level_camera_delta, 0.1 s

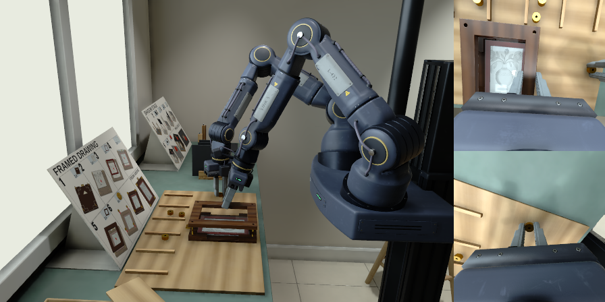R -14 523 1182, 0 100 0, 93 0 37, 19. L 7 481 1010, -35 94 1, 4 0 100, 26. Base. Camera 549, 1 30 96, 100 -2 0

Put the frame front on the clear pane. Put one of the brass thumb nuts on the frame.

R500500500500500500481 L500508500500500500490 B500500500
